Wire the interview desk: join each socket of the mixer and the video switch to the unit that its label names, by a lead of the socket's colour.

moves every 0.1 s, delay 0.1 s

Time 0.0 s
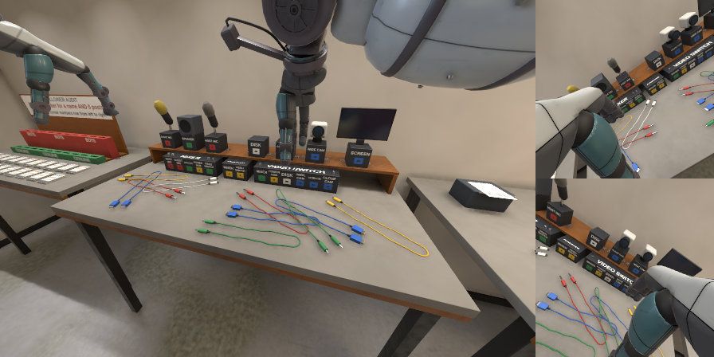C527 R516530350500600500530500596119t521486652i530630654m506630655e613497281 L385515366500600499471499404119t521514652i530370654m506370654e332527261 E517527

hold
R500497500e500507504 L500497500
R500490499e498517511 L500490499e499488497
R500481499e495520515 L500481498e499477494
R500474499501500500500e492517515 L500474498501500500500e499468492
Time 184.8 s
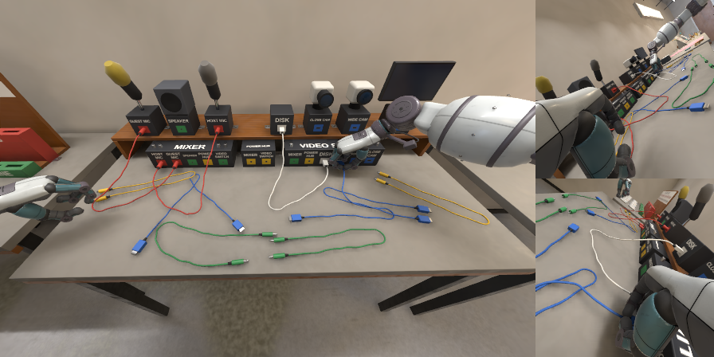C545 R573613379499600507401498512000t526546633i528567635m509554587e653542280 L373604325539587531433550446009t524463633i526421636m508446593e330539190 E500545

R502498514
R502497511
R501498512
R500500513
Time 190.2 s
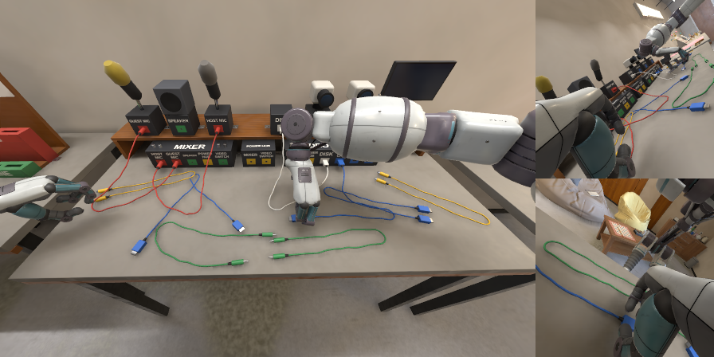C545 R528614327498600500503500400012t524535633i526581635m508554593e621543310 L373604324539587531433550446009t524463633i526421636m508446593e330539190 E500545

R501514498
R500509500
hold
hold
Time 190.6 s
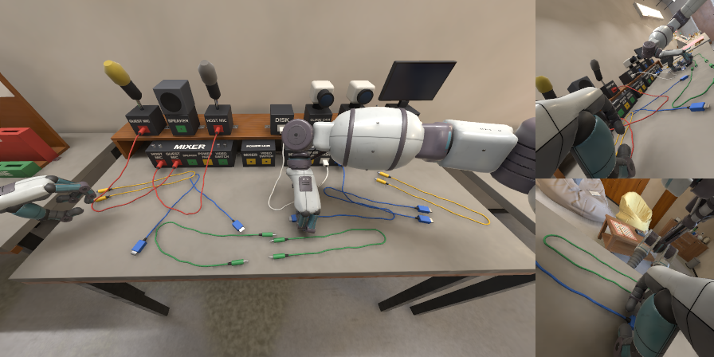C545 R529620326499600500504500400012t524535633i526581635m508554593e622546309 L373604324539587531433550446009t524463633i526421636m508446593e330539189 E500545

Rt500503500i500498501
Rt500505500i500496501
hold
Ri500496500
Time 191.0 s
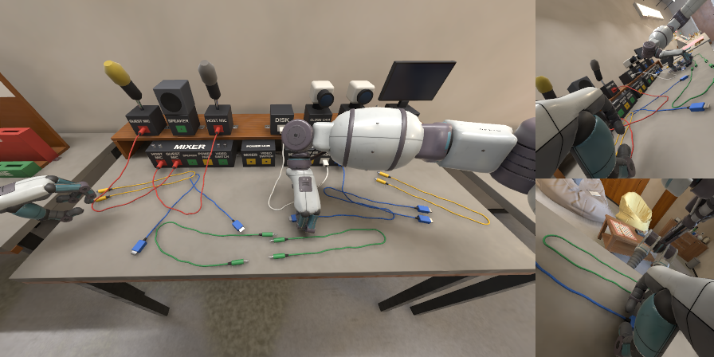C545 R529620326499600500504500400007t524539633i526579635m508554593e622546309 L373604324539587531433550446009t524463633i526421636m508446593e330539190 E500545

Ri500495500
Rt500501500
Rt500502500i500496501
Rt500503500i500496501
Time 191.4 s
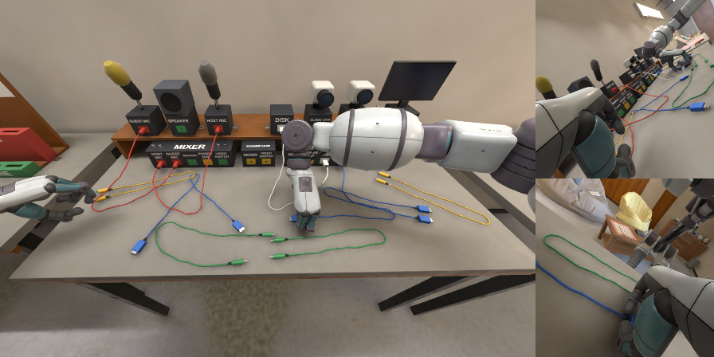C545 R529620326499600500504500400003t524541633i527574635m508554593e622546309 L373604324539587531433550446009t524463633i526421636m508446593e330539190 E500545

Rt500504500i500496501
Rt500504500i500495500
Rt500504500i500495500
Rt500504500i500495500
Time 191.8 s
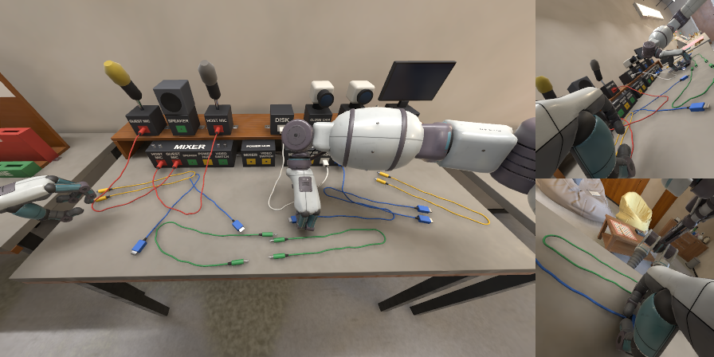C545 R529620326499600500504500400000t524545633i527569635m508554593e622546309 L373604324539587531433550446009t524463633i526421636m508446593e330539190 E500545

Rt500504500i500500501
Rt500502498i500498499m501500499
Rt501504498i501496499m501500497
Rm500499496
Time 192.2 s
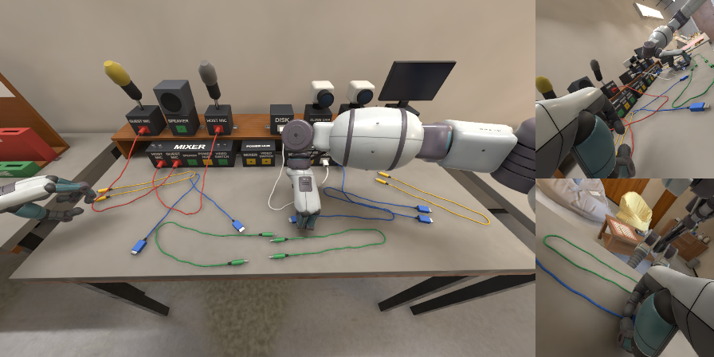C545 R529619326499600500504500400000t524546634i527568635m508554593e622546309 L373604324539587531433550446009t524463633i526421636m508446593e330539190 E500545

Ri501496499m500500496
Rm500500497
Rm500501497
hold
hold
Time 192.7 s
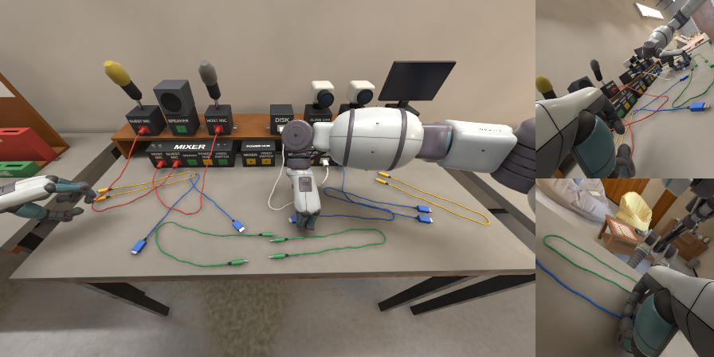C545 R529620326499600500504500400000t524546633i528567635m509554587e622546309 L373604324539587531433550446009t524463633i526421636m508446593e330539190 E500545

R500493500e501493500
R500483501e502488500
R502470503500502500500e505483498
R506463505499505500500e510483494
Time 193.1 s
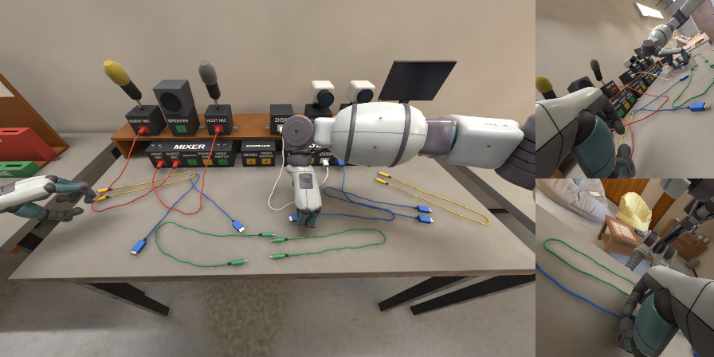C545 R529615326499600500504500400000t524546633i528567636m509555586e622543309 L373604324539587531433550446009t524463633i526421636m508446593e330539189 E500545

R514460514499513501500e517482488
R522461522499520501500e524483482
R529463528499526501500e526485479
R531464530499528501500e527486477
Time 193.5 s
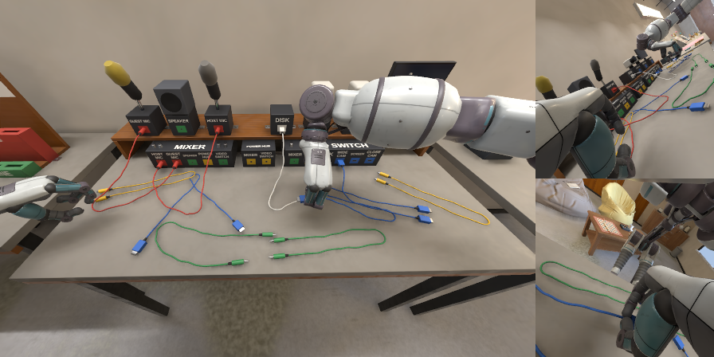C545 R535600332498600500484499401000t524546633i528567636m509555586e628537305 L373604324539587531433550446009t524463633i526421636m508446593e330539190 E500545

R531465531499528501500e525488477
R532467531499528501500e524490477
R533470532500530501500e523489476
R535476533500531501500e523492475
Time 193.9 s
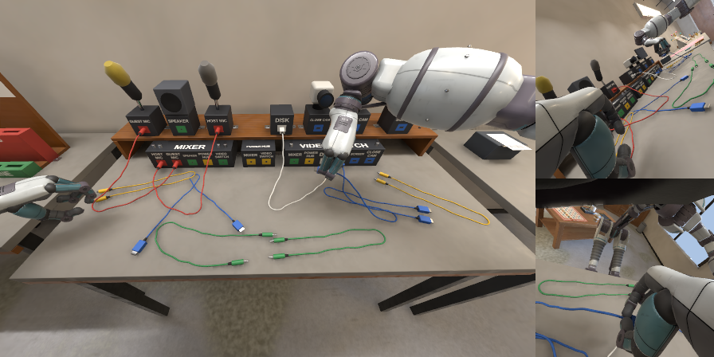C545 R548586344496600500447498415000t524546633i528567636m509555586e638531296 L373604324539587531433550446009t524463633i526421636m508446593e330539190 E500545

R535480534500532501500e521494476
R536489534500532501500e519499478
R536494535501532501500e518500478
R536500534501531502500e517502478
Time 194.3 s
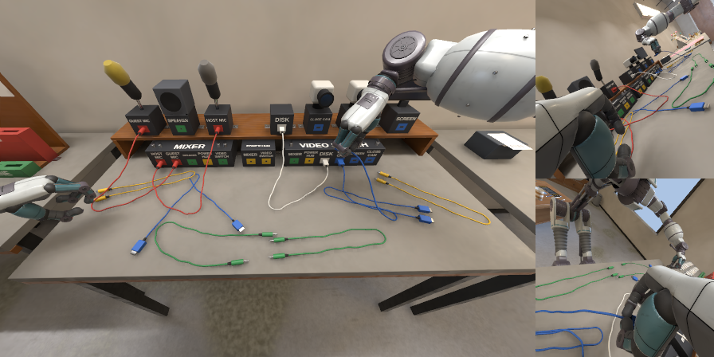C545 R562578358495600501415496447000t524546633i528567636m509555586e646529287 L373603324539587531433550446009t524463633i526421636m508446593e330539189 E500545

R536507533501531502500e517503477
R536513533502532501500e515506480
R535515534502532500500e513506482
R533513533502530501500e510505486
